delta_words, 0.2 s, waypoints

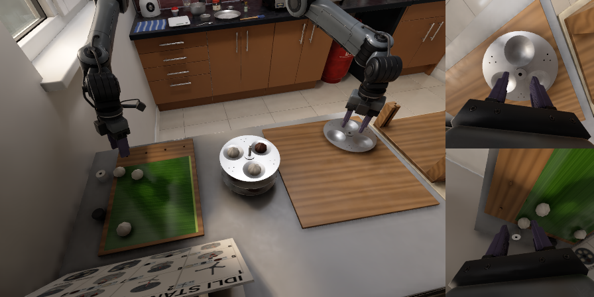R -358 491 467, -14 98 -15, 74 0 -68, 47. L 433 525 570, 0 100 0, 83 0 -56, 45. Base. Camera 587, -4 74 68, 100 5 0

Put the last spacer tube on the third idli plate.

R left 49 down 7 near 26 tipnear 1 cw 14 tipleft 1 L right 0 B500500500
